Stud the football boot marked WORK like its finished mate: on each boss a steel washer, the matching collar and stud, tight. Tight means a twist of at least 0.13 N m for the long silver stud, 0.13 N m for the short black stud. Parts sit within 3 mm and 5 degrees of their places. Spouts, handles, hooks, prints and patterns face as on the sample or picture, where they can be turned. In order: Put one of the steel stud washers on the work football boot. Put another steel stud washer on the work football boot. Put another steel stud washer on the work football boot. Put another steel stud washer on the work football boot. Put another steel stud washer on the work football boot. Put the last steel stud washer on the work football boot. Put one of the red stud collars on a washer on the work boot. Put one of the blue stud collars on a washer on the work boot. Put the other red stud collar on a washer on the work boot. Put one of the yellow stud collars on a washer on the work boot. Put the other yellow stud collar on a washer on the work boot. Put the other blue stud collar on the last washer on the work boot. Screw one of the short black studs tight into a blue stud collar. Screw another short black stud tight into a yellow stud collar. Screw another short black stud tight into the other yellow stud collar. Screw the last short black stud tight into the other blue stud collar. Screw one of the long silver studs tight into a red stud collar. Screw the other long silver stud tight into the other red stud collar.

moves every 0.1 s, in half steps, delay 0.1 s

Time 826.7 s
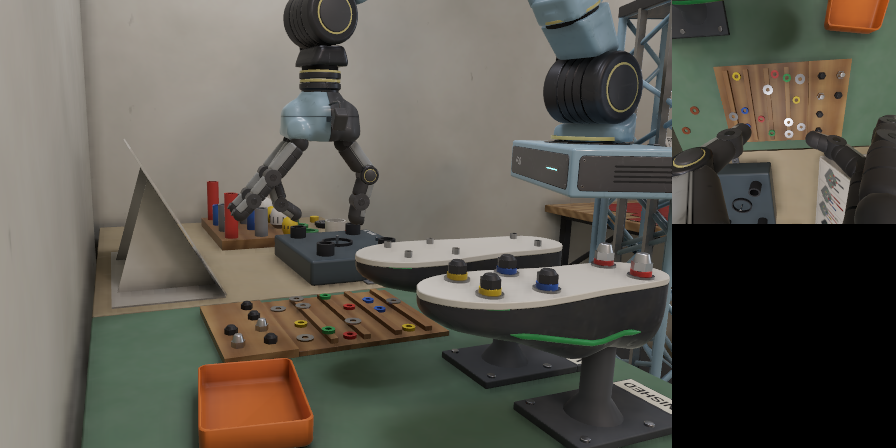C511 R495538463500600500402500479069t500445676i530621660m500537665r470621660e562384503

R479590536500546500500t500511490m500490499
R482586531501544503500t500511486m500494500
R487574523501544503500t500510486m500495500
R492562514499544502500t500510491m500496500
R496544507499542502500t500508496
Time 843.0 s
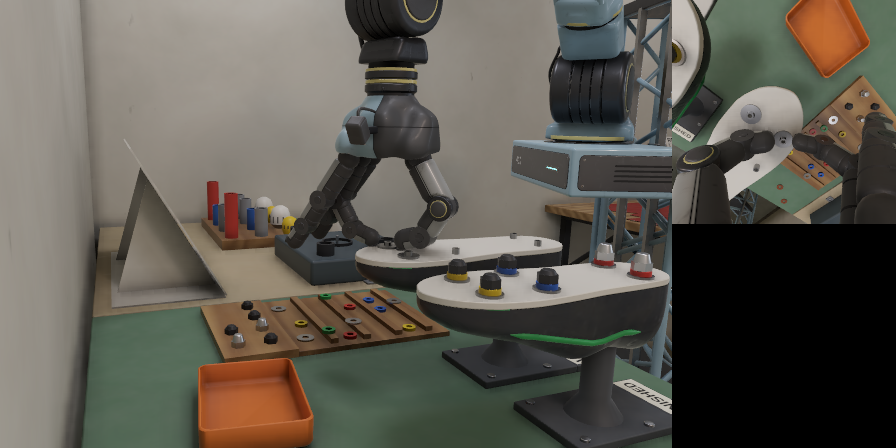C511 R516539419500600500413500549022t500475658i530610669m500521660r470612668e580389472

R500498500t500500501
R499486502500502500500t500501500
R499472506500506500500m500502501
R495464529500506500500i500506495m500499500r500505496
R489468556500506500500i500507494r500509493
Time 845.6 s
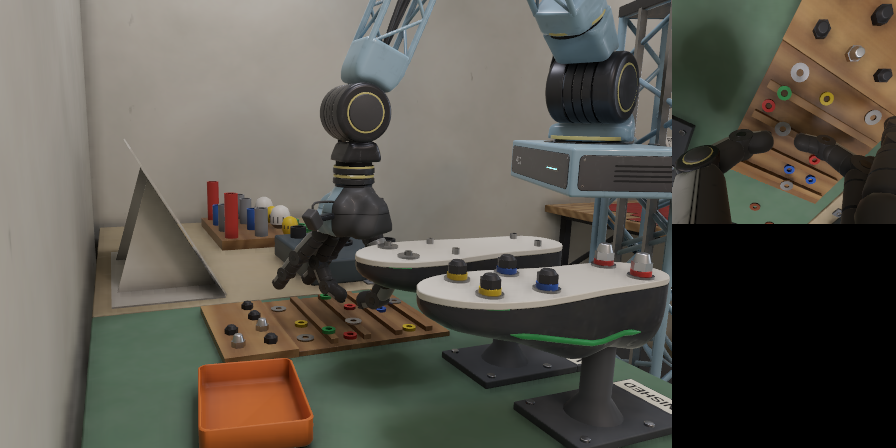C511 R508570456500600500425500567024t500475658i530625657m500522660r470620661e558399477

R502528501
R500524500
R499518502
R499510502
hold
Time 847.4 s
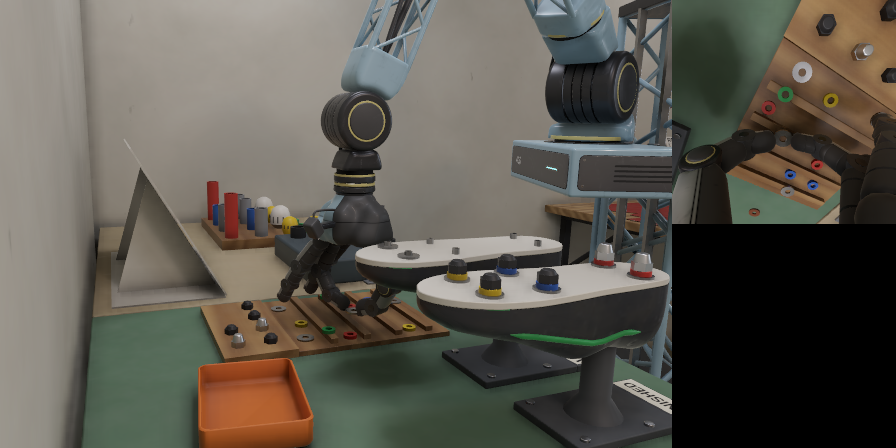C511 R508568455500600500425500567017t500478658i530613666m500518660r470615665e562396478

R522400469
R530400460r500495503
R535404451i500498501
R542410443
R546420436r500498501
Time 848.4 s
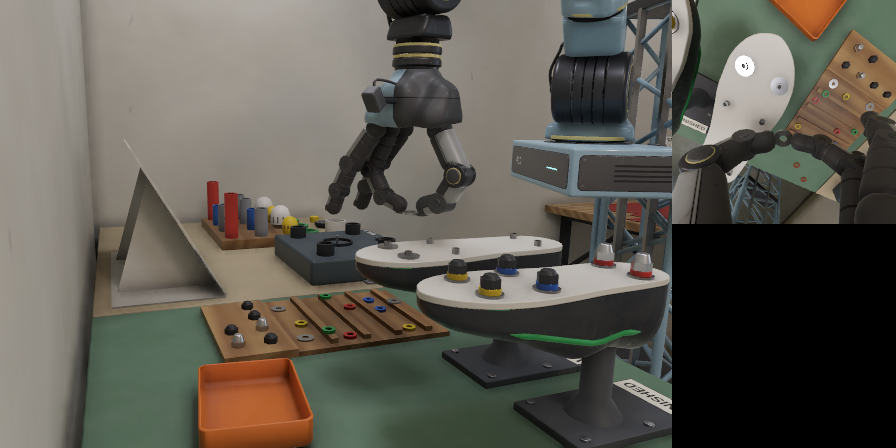C511 R527530430500600500425500567017t500478658i530606671m500518661r470606671e592380481

R514506480
hold
R501502498
hold
hold
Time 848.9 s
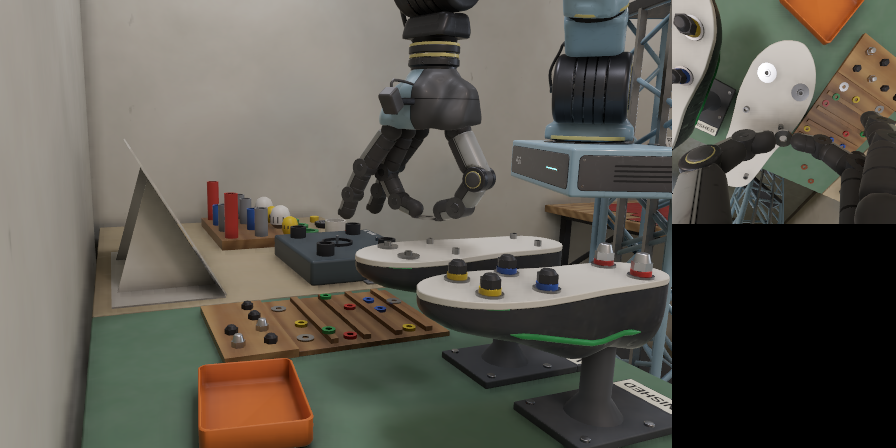C511 R530531426500600500425500567017t500478658i530605671m500518661r470606671e592380479

R501512498
R505524496
R505526496
R501520498
R499514502
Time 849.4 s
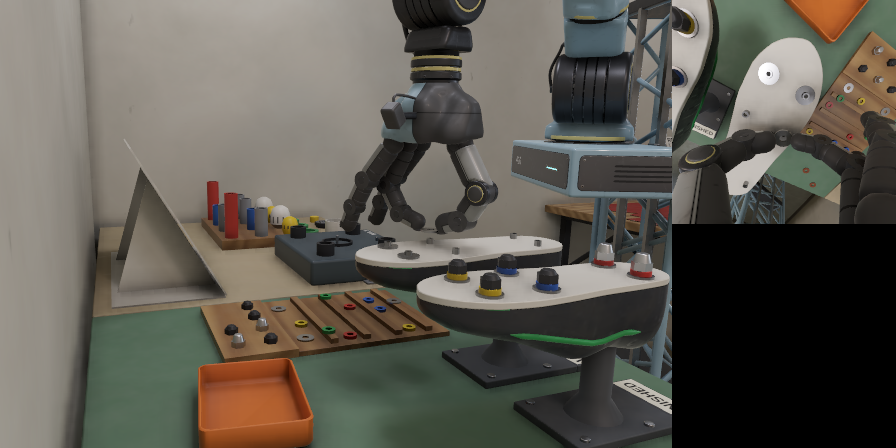C511 R530536425500600500425500566017t500478658i530605671m500518661r470606671e590382477

R499512502
R500508500
R500506500
hold
hold
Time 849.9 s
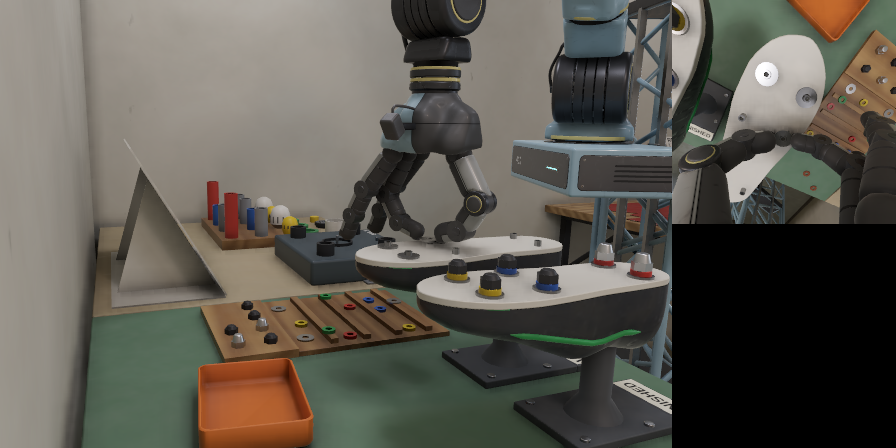C511 R530538425500600500425500567017t500478658i530605671m500518661r470606671e589383476

R502500501
hold
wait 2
R500502500
R500504500t500502499m500496498
R500504500t500501500m500499500
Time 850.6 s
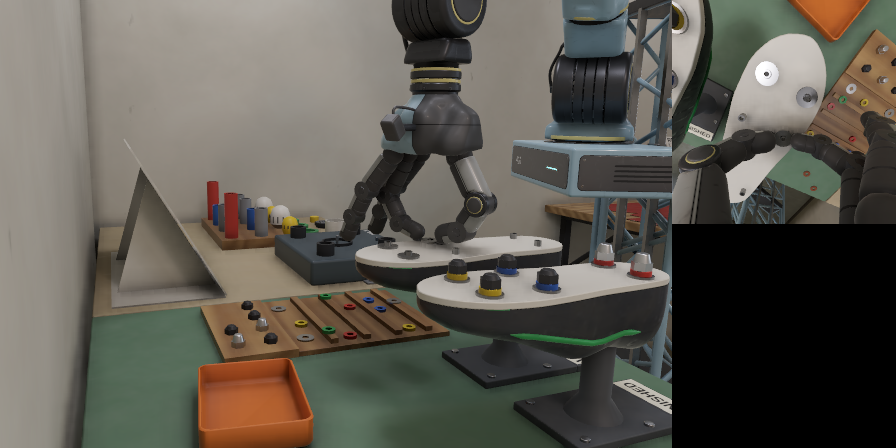C511 R530538425500600500425500567017t500478658i530605671m500518661r470606671e589383475

Rt500499500m500501500
hold
Rt500498500m500502500
Rt500498500m500502500
Rt500497500m500503500
Rm500503500
Rt500499500
Rm500501500
R499498502
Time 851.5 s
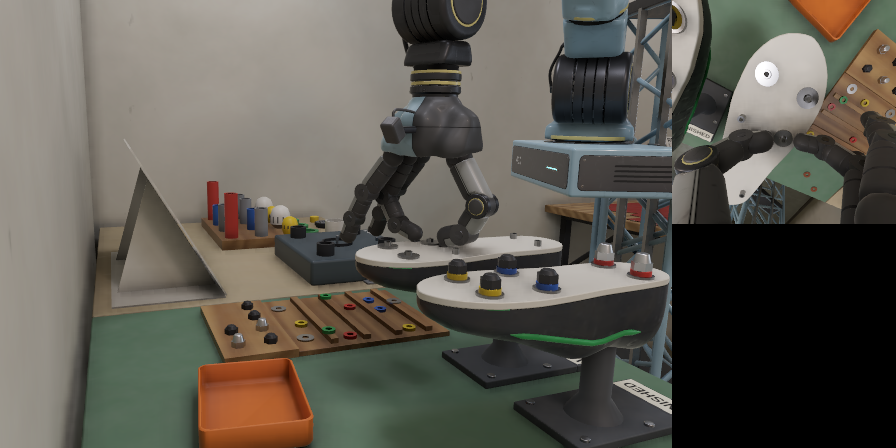C511 R530539425500600500425500567024t500475658i530605671m500522660r470606671e589383475

R499486502
R499472506i500506496r500506496
R497468529t500501500i500512492r500512492
R497476558i500513491r500514490
R492498581i500511492r500512491
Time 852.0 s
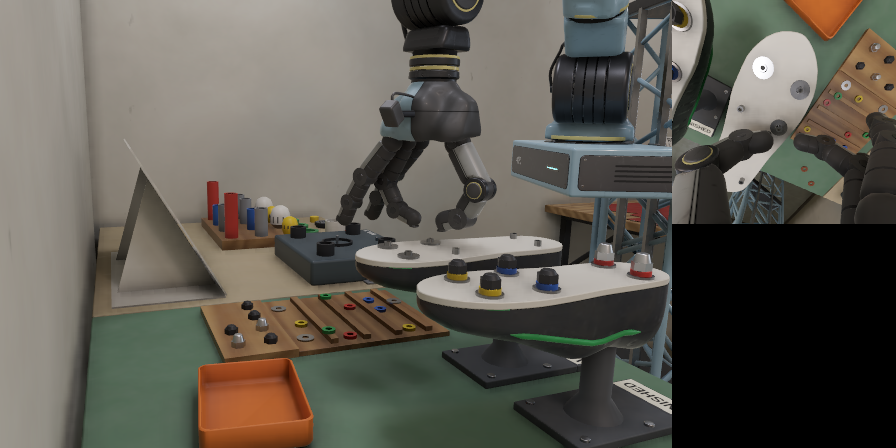C511 R530534429500600500425500567024t500475658i530613666m500522660r470613666e591381479

R492522594i500508494r500508494
R491540599i500506495r500505496
R492546597
R493550593
R492554590i500501499r500503497
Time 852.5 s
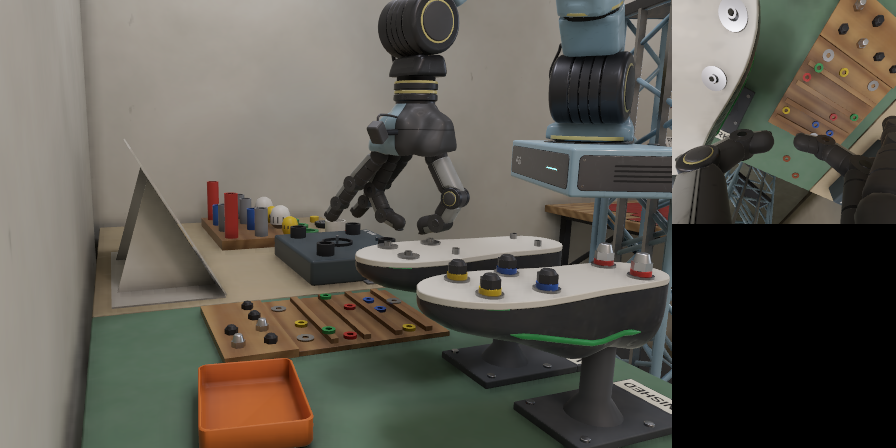C511 R528541453500600500425500566023t500476658i530624658m500522660r470622659e587378488

R493560588
R492564586
R493566577
R495566564
R496558546
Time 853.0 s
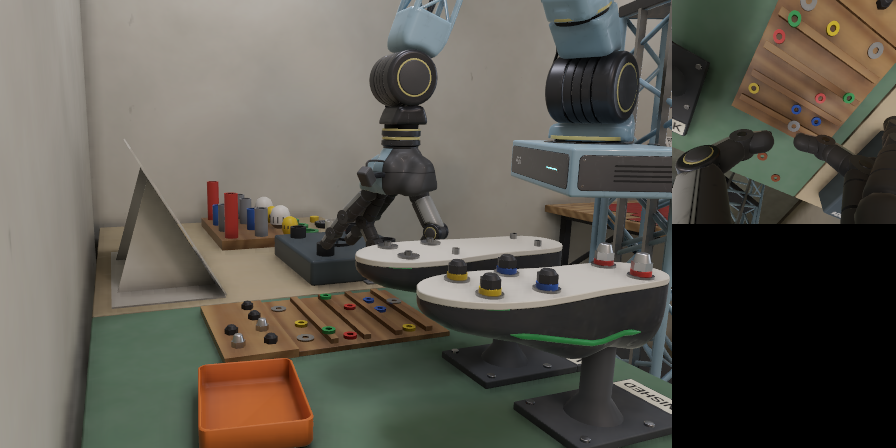C511 R526560476500600500425500566023t500476658i530624657m500522660r470622659e569384492

R498550531
R499536518
R500524507
R501512503
R500504500
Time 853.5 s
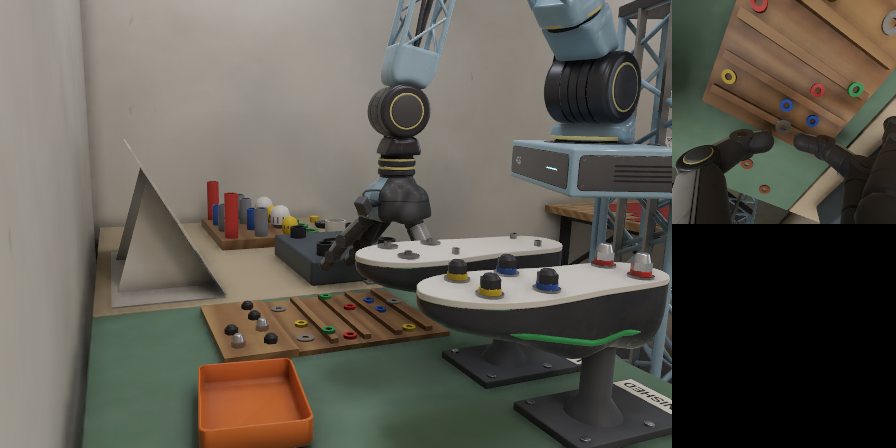C511 R526568481500600500425500567023t500476658i530624657m500522660r470622659e561389492

hold
hold
R500514500
R500528500
R500532500
R500526500
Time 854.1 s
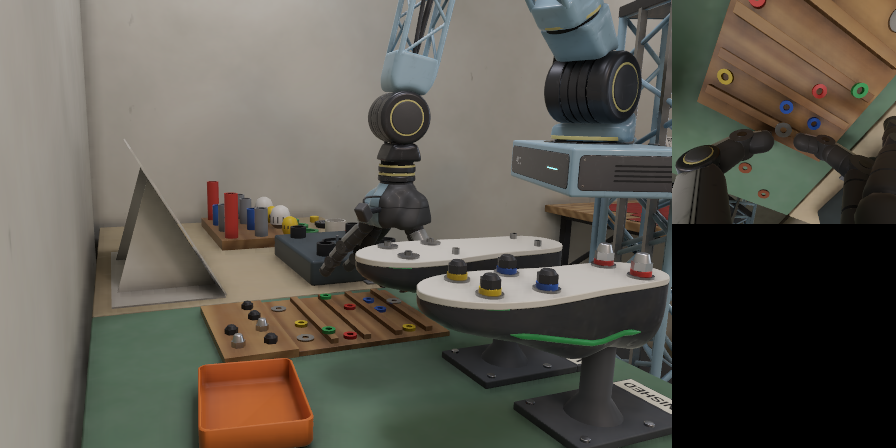C511 R526571481500600500425500567023t500476658i530624657m500522660r470622659e558392491

R499518502
R499514502
hold
hold
Rt500502500m500498500r500503497
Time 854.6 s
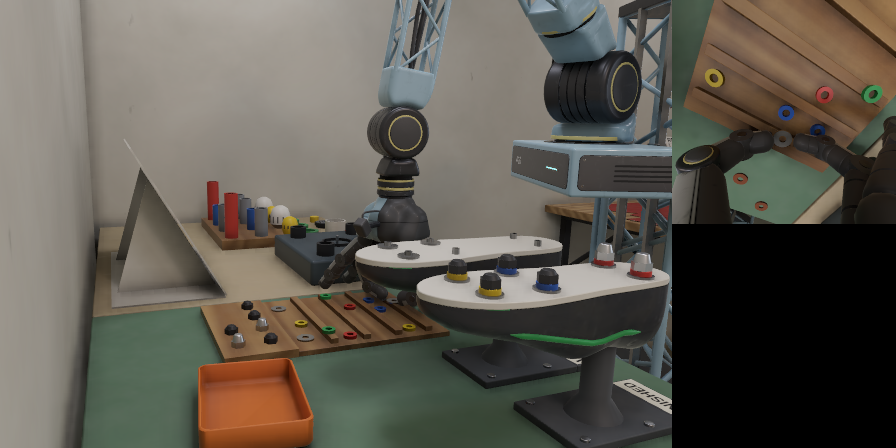C511 R525576481500600500425500567023t500476658i530624657m500522660r470622659e554395490

Rt500505500m500495500
hold
Rt500504500m500495500r500503497
Rt500500499m500498499
Rt500501498i500495504m500496497r500500499
R500500500i500493506r500497502
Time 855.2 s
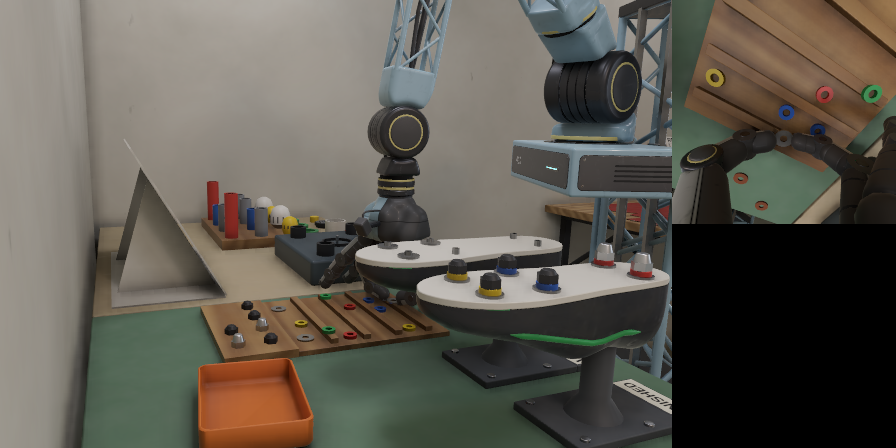C511 R526576481500600500425500567017t500479659i530624657m500519661r470621660e554395490

R500488500t500503498i500492506m500495498r500496503
R501472498t500503499i500492506m500496499r500498502
R509450489i500492506
R515434478r500501499
R527424460i500493504
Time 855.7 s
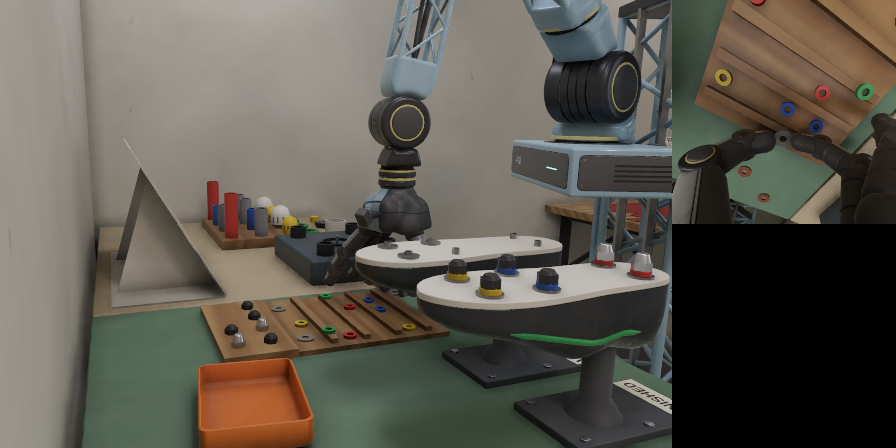C511 R526569479500600500425500567017t500478658i530613666m500518660r470614666e563388491

R536422445500502500500i500494504
R545422434r500497502
R548426429
R550432425501502498500
R551436423r500497502
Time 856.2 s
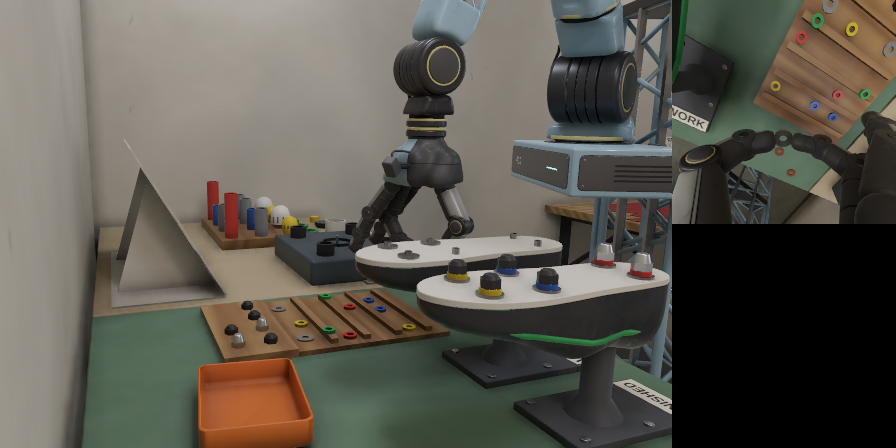C511 R536550466500600500426500567017t500478658i530606670m500518660r470612667e583378489

R553440420500502500500
R554442418500502500500
R555448416
R553454415500502500500
R552464422
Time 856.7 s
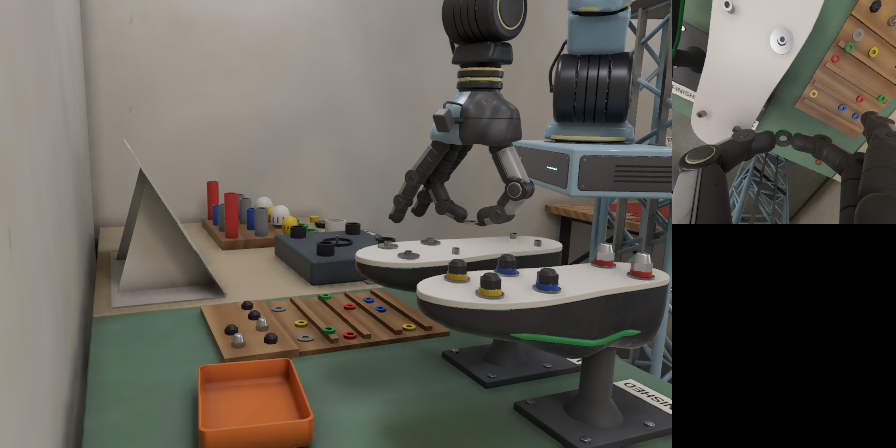C511 R550535444500600500428500569017t500478658i530606671m500518660r470609669e602372490

R548474429
R541490441499502497500
R531502454
R520510470
R512510484
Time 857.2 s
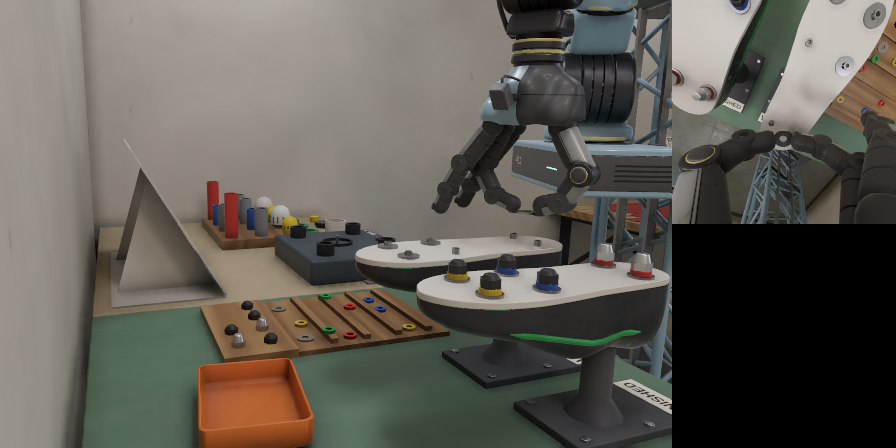C511 R562530426500600500429500570017t500478658i530606671m500518660r470609669e609373485

R504506493
R501502498
hold
hold
R503512499
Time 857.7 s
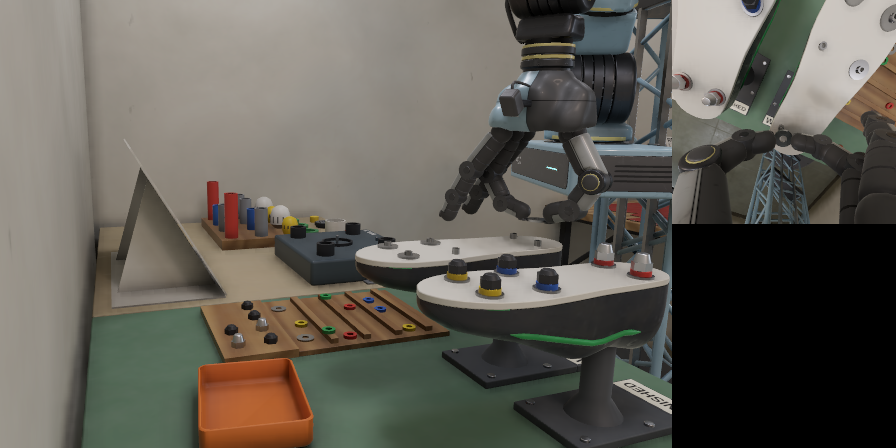C511 R563531424500600500429500570017t500478658i530606671m500518660r470609669e609374484

R505524496
R504528498
R501522498
R499514502
R500510500
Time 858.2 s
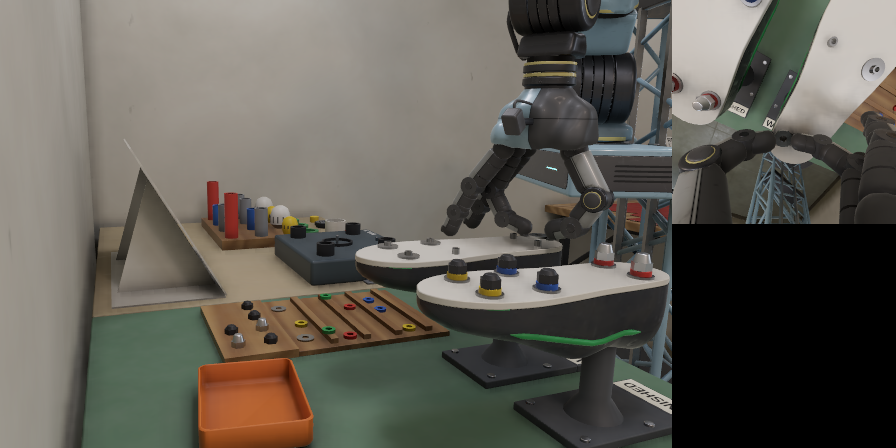C511 R563536424500600500429500570017t500478658i530606671m500518660r470609669e608376480

R500508500
R502506501
hold
hold
R500500500
hold
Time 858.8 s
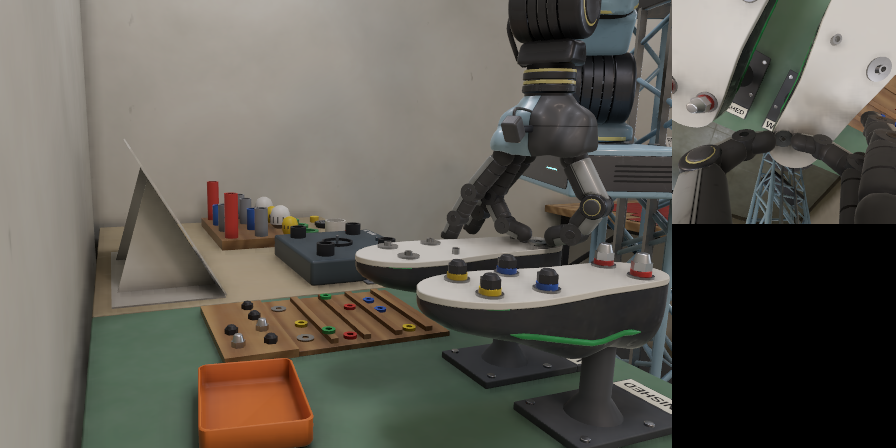C511 R563538424500600500429500570017t500478658i530606671m500518660r470609669e607377479

hold
R499504502
R499506502t500502499m500496498r500499500
R500506500t500501500m500499500
R500502500t500499500m500501500r500501500
hold
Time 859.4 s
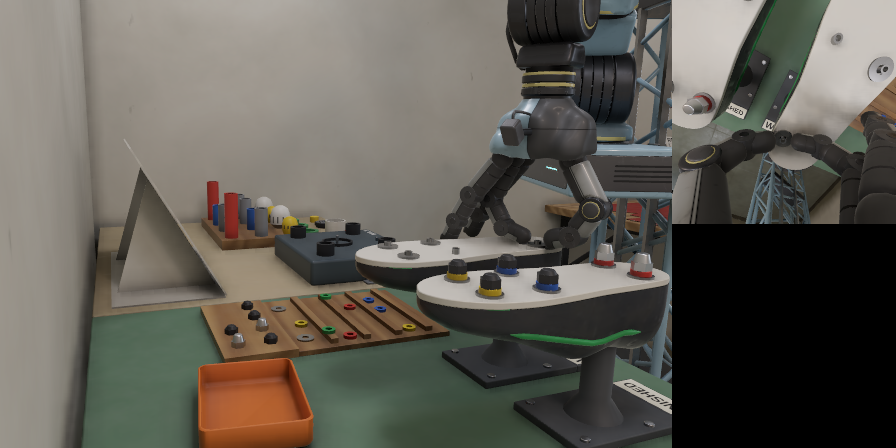C511 R563539424500600500429500570017t500478658i530606671m500519660r470608669e607377478

Rt500498500m500502500
hold
Rt500497500m500503501r500501499
Rt500496500m500504501
R500498500r500503498
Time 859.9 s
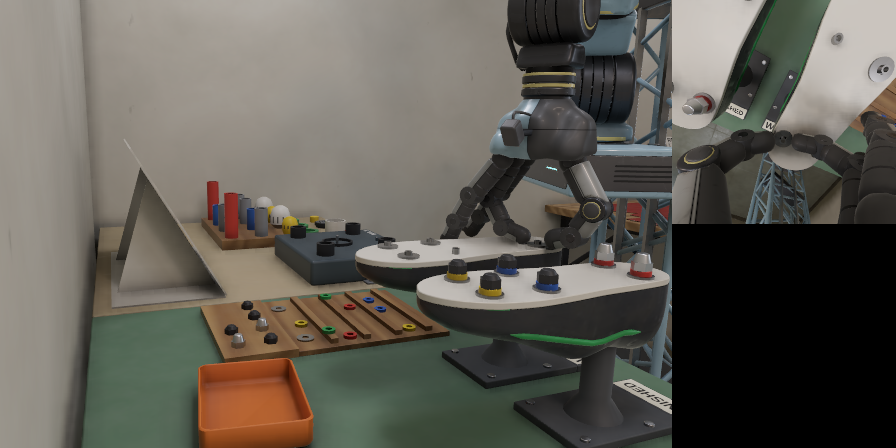C511 R563539424500600500429500570019t500477658i530606671m500519660r470610669e607377478

R499486502500504500500t500497501
R493472505500506500500t500500501m500503501
R471464518500508500500t500501500i500508495m500501500r500505496
R443468534500508500500t500502500i500513491m500499500r500509493
R419484548500508500500i500514489r500509492
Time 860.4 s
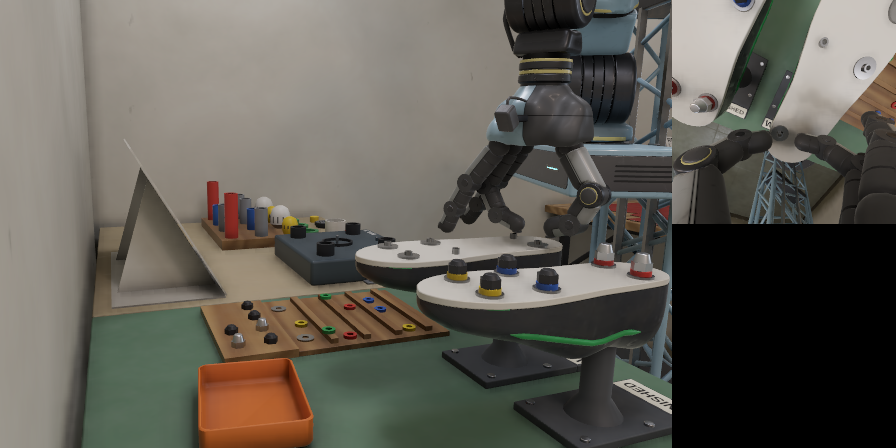C511 R559533426500600500432500573026t500474658i530610669m500523660r470613667e606375483

R409500554500508500500i500511491r500509493
R405512556500508500500i500507494r500508493e458512497
R403518555500508500500r500507494e454516492
R405524556502508501500i500502498e447518492
R407528557501510503500r500503497e441522491
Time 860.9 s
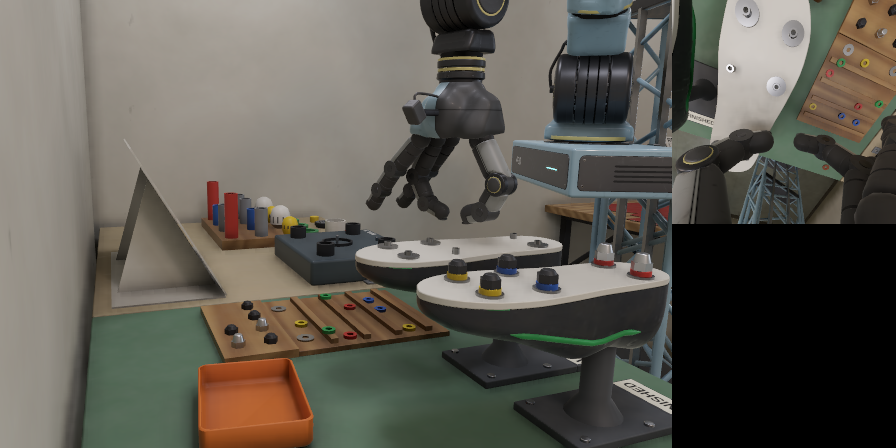C511 R536535440501600500437501578023t500475658i530623658m500522660r470623659e594377483

R408532555499510502500i500501499
R409534554499510502500
R409538554502508501500r500503497
R410540552502508501500
R412542553500510500500
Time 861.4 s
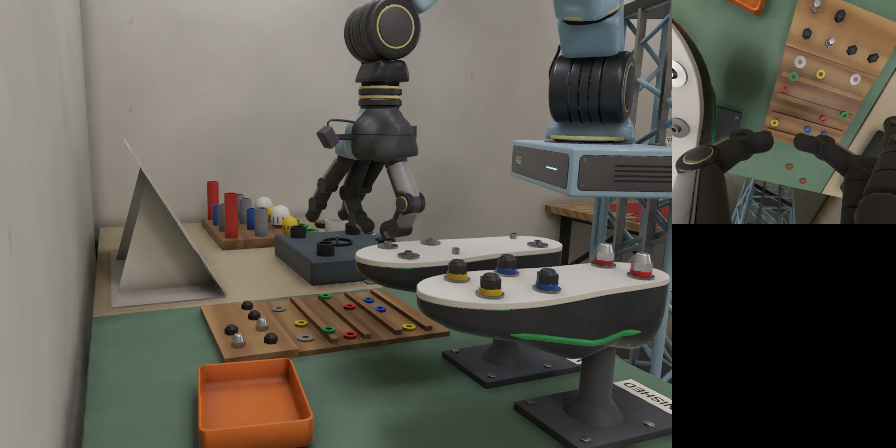C511 R511544455501600500444500583023t500475658i530624657m500522660r470622660e576385482

R413546554499510502500
R414550552499508502500
R419552548499508502500
R423556546499508502500
R429558542501508503500
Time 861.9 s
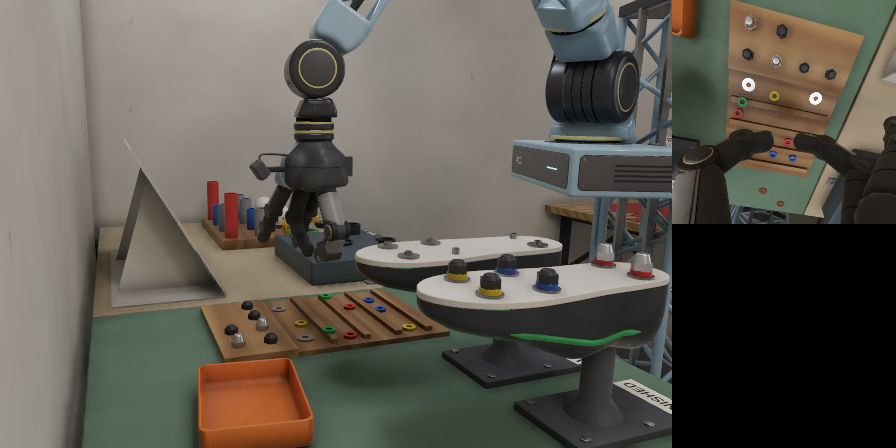C511 R491555467501600500450500587023t500475658i530624657m500522660r470622659e560395483

R444556532501508503500
R462550522499508502500
R481536512499508502500
R492524507499508502500
R500512500
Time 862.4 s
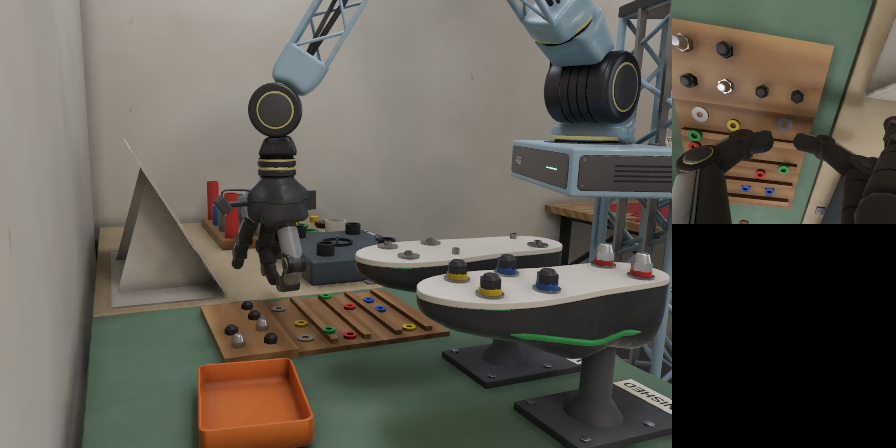C511 R478569475500600500457500590023t500475658i530624657m500522660r470622659e545407483

R500504500
hold
hold
R500514500
R500526500
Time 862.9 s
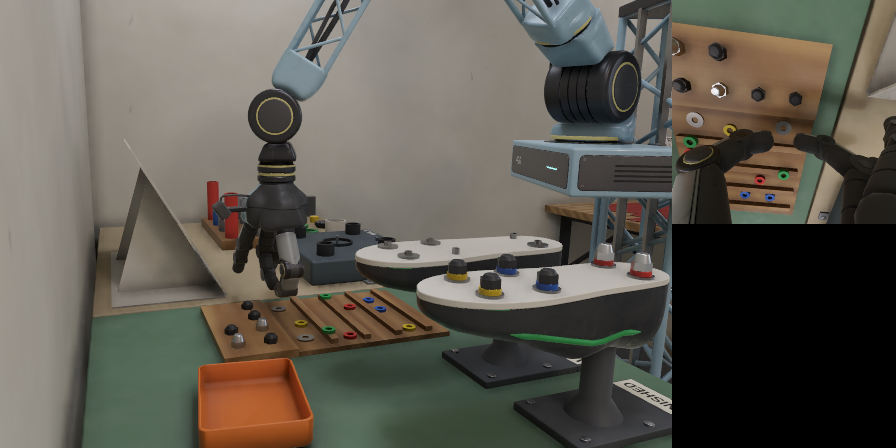C511 R478571475500600500458500591023t500475658i530624657m500522660r470622659e544408483

R500532500
R499526502
R501520503
R500512500
R501506498
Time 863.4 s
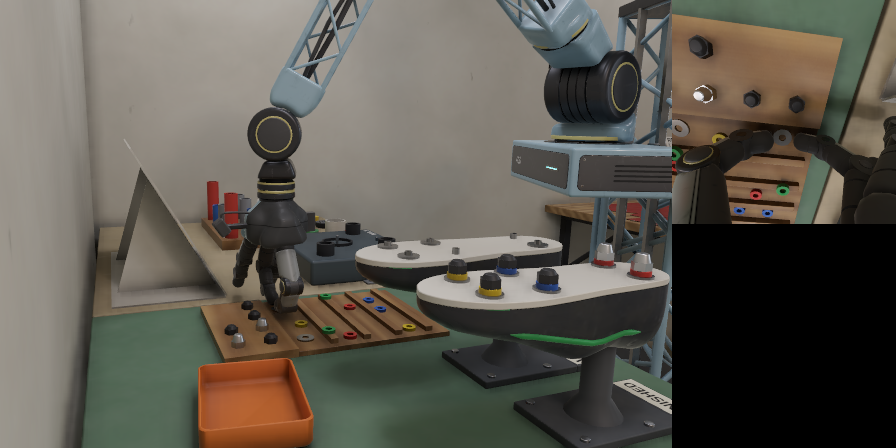C511 R478578475500600500458500591023t500475658i530624657m500522660r470622659e541412482

R500502500
Rt500502500m500498500r500503497
Rt500505500m500495500
Rm500495500
Rt500505500m500495500r500503497
Rt500499499m500499499
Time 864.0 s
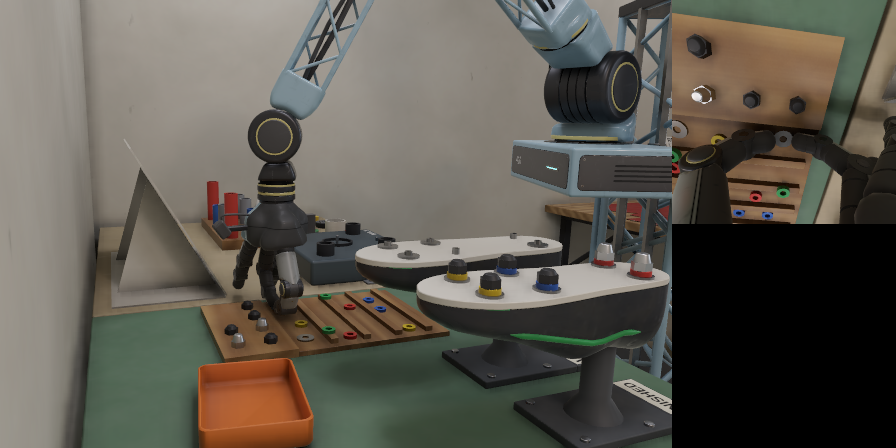C511 R478578475500600500458500591017t500478658i530624657m500519660r470622660e541412482

Rt500501498i500498502m500496497r500501499
R500500500500502500500i500495504m500495497r500498502
R500488500500504500500t500502499i500494505r500496503
R503474499500506500500i500493506r500496503
R509456492500508500500t500503499i500494505m500496499r500497503
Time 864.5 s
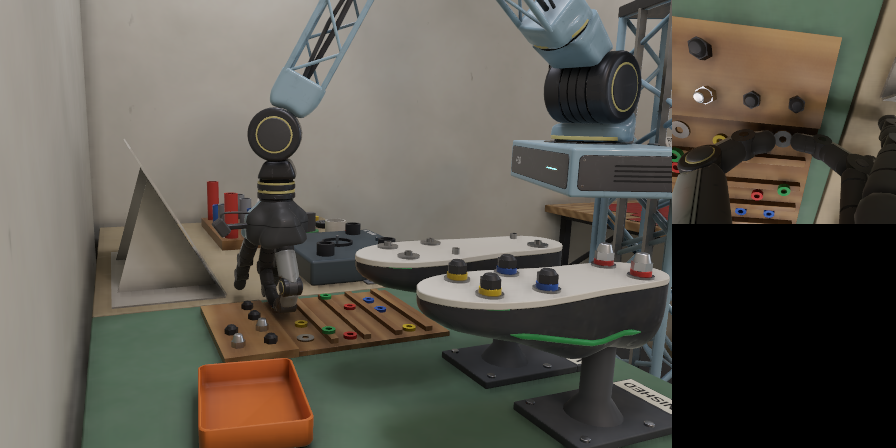C511 R478576475500600500460500592017t500478658i530619661m500518660r470617664e542411482

R517442482500510500500i500493505
R531432467502510501500i500492505r500501499
R544428452501508498500i500492505m500496498r500499501
R555430441501508498500r500496502
R558434439501510498500i500496503r500497502
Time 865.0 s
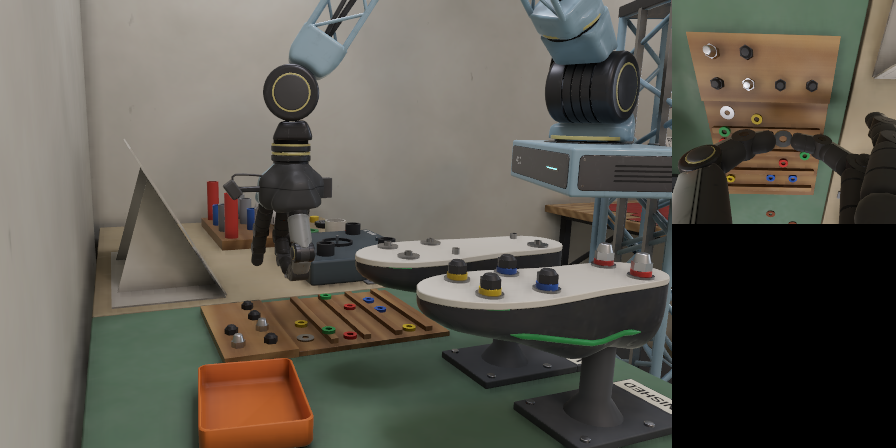C511 R487559465500600500469500595017t500478658i530608669m500518660r470613667e558399478

R560438436500510500500
R563442435500510500500r500496502
R561446434500510500500
R563448430501510498500
R566452430501510498500r500498501
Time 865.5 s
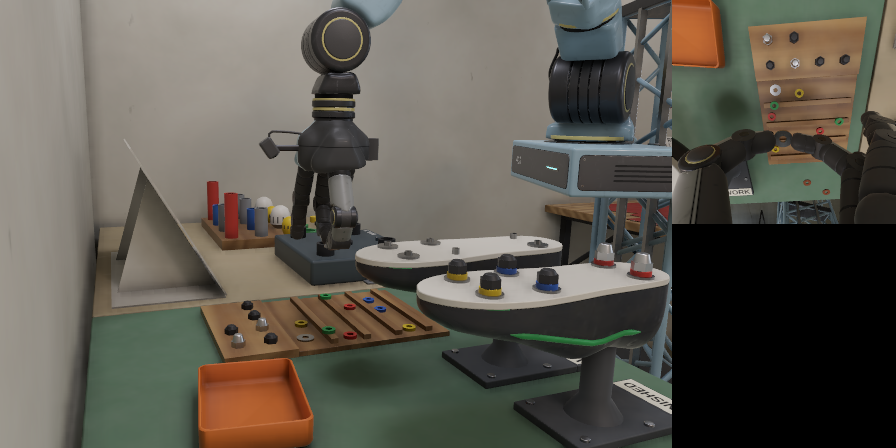C511 R503543448500600500478500598017t500478658i530606671m500518660r470607670e578389474

R568454431501510498500
R566456430500510500500
R567460428500510500500
R568464426500508500500
R567470428501508498500
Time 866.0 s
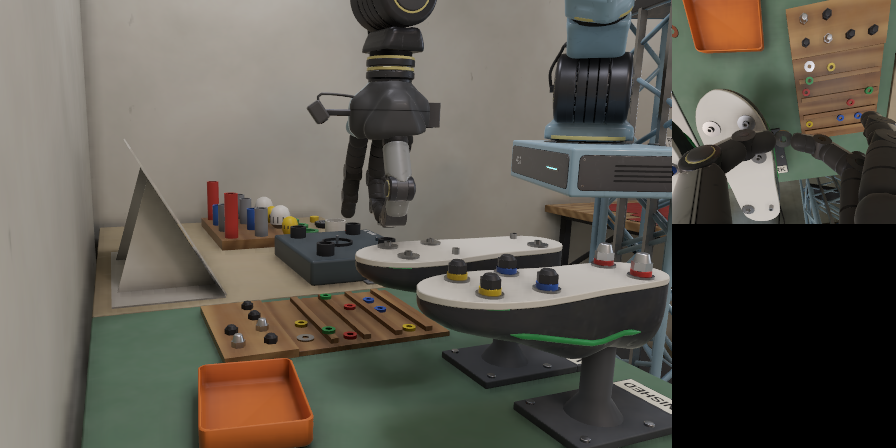C511 R521532429499600500487500599017t500478658i530606671m500518660r470606670e595384471

R563478435501510498500
R555486441500510500500
R544496452498508499500
R534506464498508499500
R522510478500508500500
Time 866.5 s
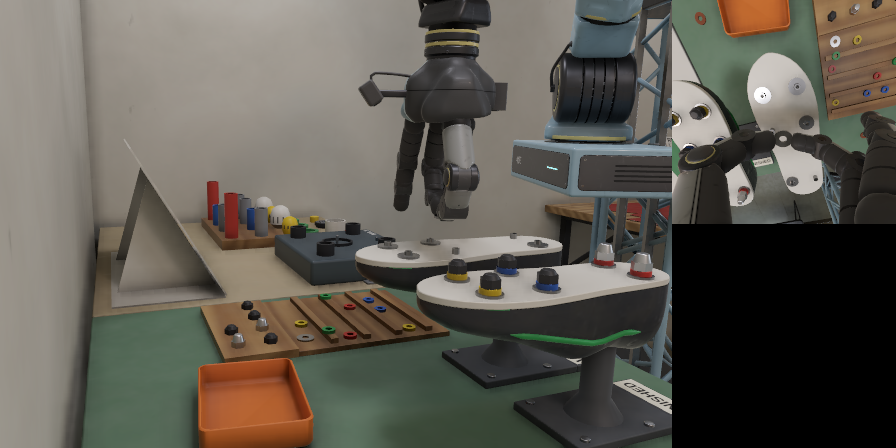C511 R534530414500600500495500600017t500478658i530606671m500518660r470606670e604384467

R512508486500508500500
R506504494
R501502498
hold
hold
R498512499
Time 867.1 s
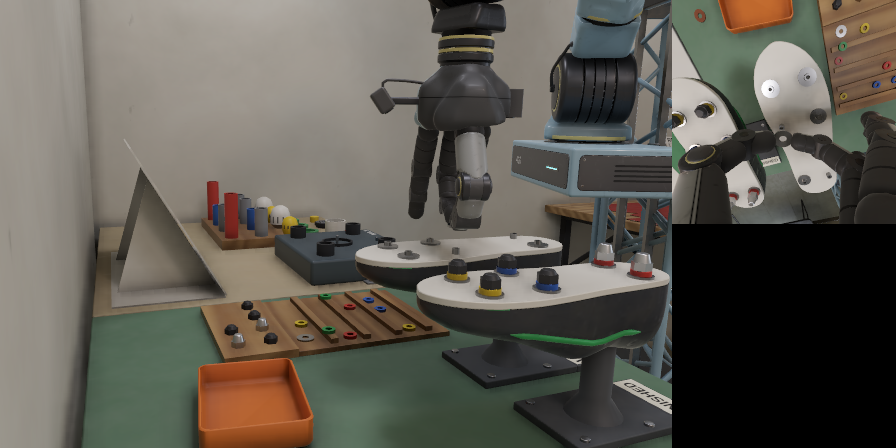C511 R536531412500600500499500600017t500478658i530606671m500518660r470606670e605385466

R498524496
R498526496
R498522499
R499514502
R500510500
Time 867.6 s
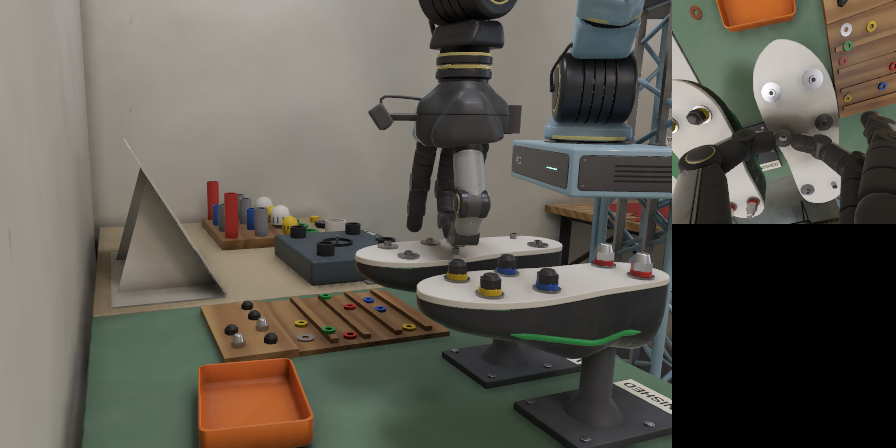C511 R535536412500600500499500600017t500478658i530606671m500518660r470606670e603388462

R500508500
R500506500
R499504502
hold
hold
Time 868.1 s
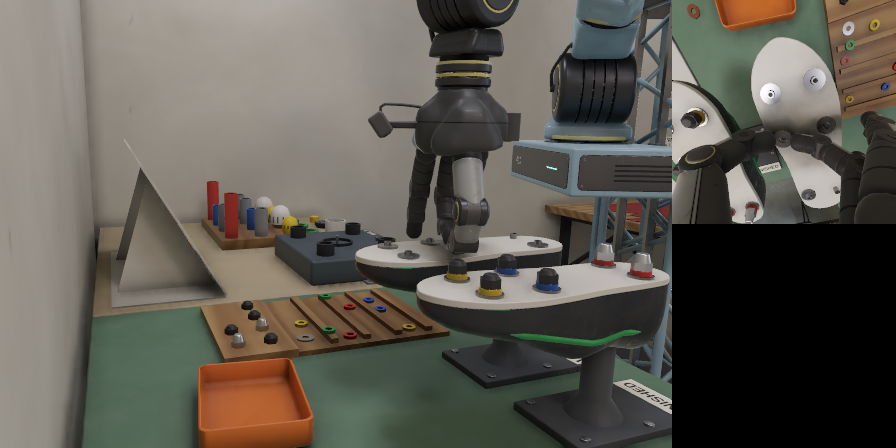C511 R535537412500600500499500600016t500478658i530606671m500518659r470606670e603388462

R501500503
R501498503
hold
R499500502
R499502502
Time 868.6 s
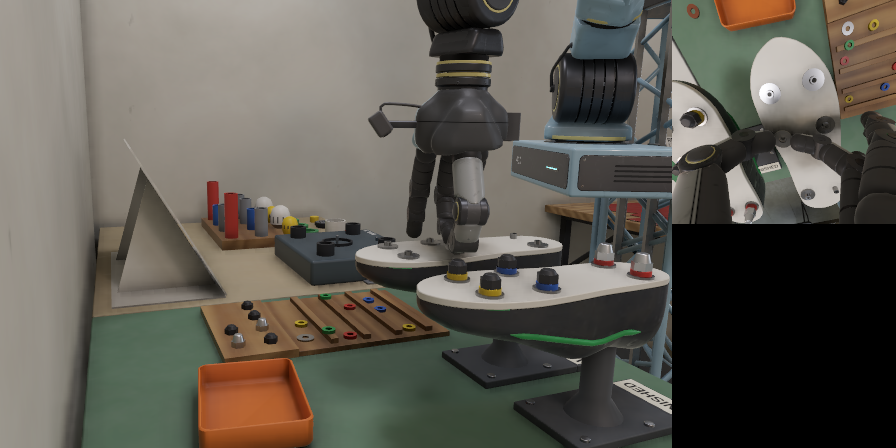C511 R535537412500600500499500600016t500478658i530606671m500518660r470606670e603388462

R499506502
R502504501
hold
hold
hold
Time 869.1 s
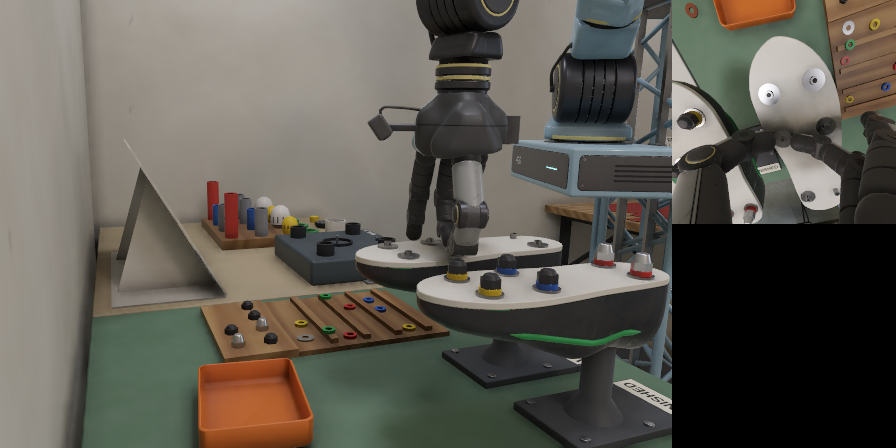C511 R535538412500600500499500600016t500478658i530606671m500518660r470606670e603389462

R499504502
R500508500m500497500
R500506500t500501500m500499500
Rt500499500m500500499
Rm500501499
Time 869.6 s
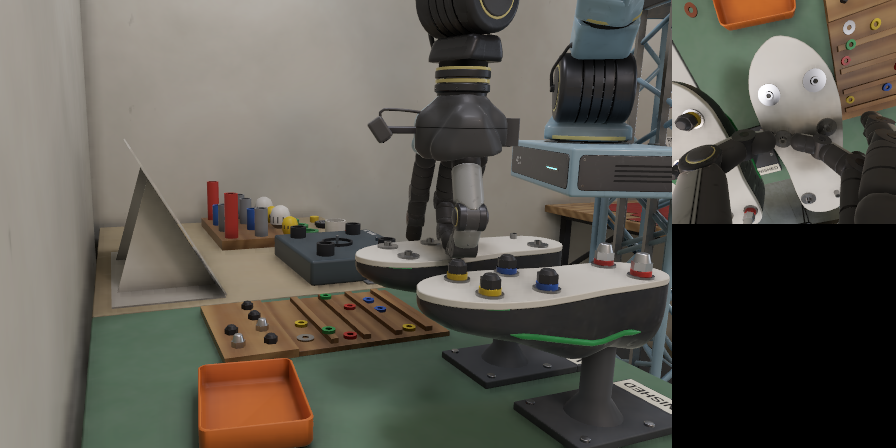C511 R535539412500600500499500600017t500478658i530606671m500518660r470606670e602389462

Rt500498500
Rm500502500
Rt500496501m500502500
Rt500496501
R500498500t500496501
R499484502t500496501
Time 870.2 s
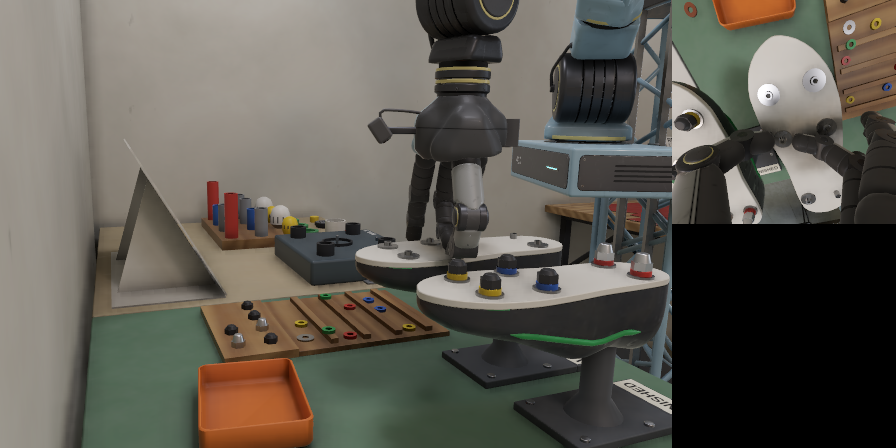C511 R535539412500600500499500600021t500476657i530606671m500520659r470606670e602389462

R494470506
R472464521t500501500i500508495m500501500r500508495e499488518
R443468539t500502500i500513491r500513491e482492520
R420484555t500503500i500515490r500514490
R408502563i500511492r500511492
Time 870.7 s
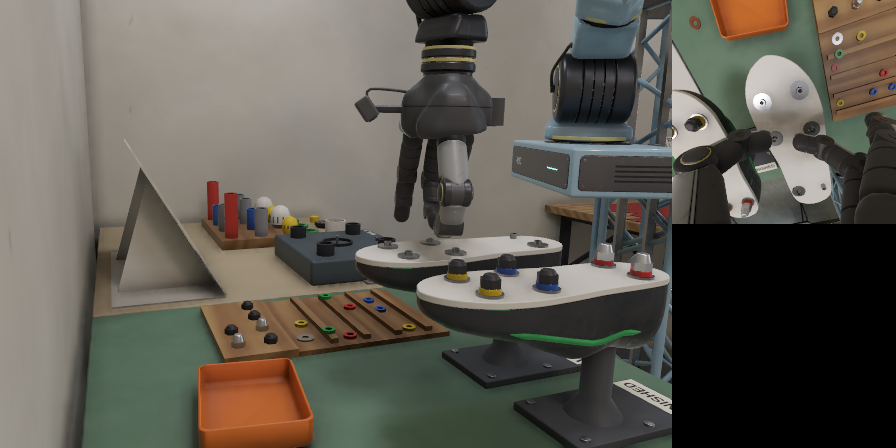C511 R527532418500600500499500600024t500474658i530615665m500521659r470615665e599387466

R407518564500496500500i500507494m500501501r500507494
R408526563502494501500
R411536562502494501500i500502498r500501499
R415548559502494501500r500503497
R425566554502494501500r500503497
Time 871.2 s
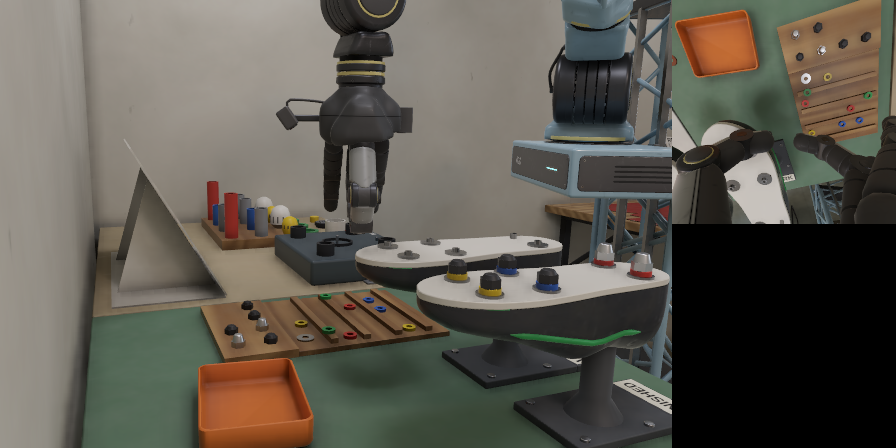C511 R506537433500600501495499600023t500476658i530624658m500522660r470620661e585391467

R440580544503492502500r500505496
R457592531503492502500
R472596521502494501500r500505496
R484588512502494501500r500504497
R493570505502494501500r500502498
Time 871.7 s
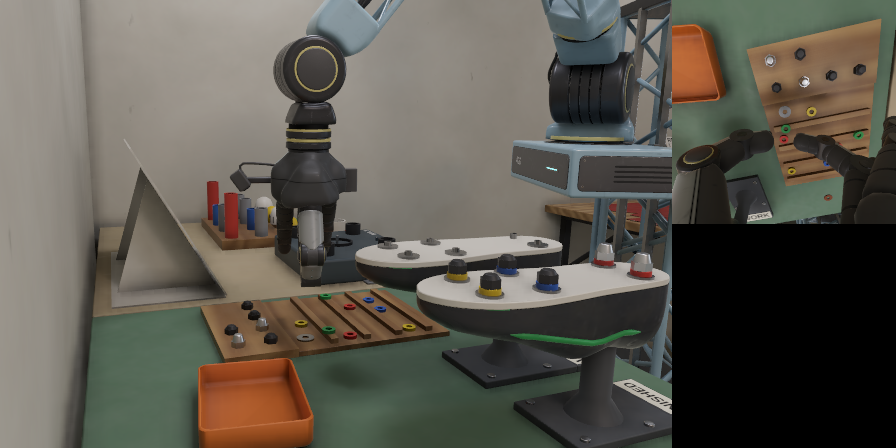C511 R491561444500600504488496599023t500476658i530624657m500522660r470624658e565407462

R500548500502494501500
R501530503501494503500
R501512503
hold
R500500500500500500500
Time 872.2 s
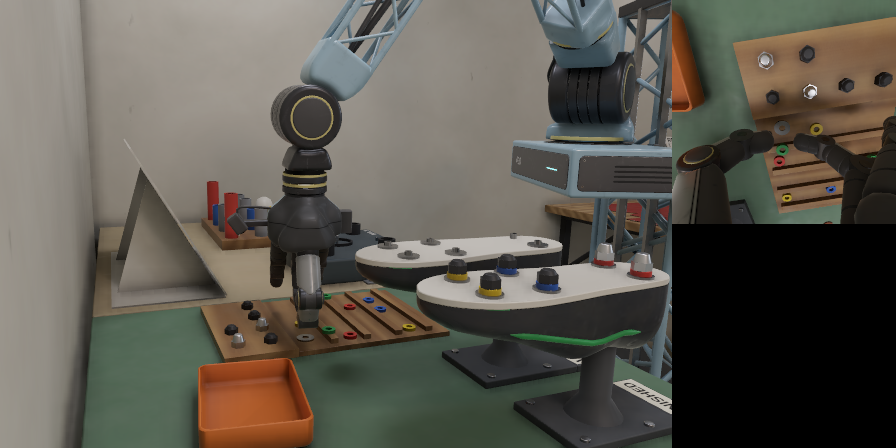C511 R490570444499600505484495599023t500476658i530624657m500522660r470623659e562412460

hold
R500502500
R500512500
R500526500
R502530501
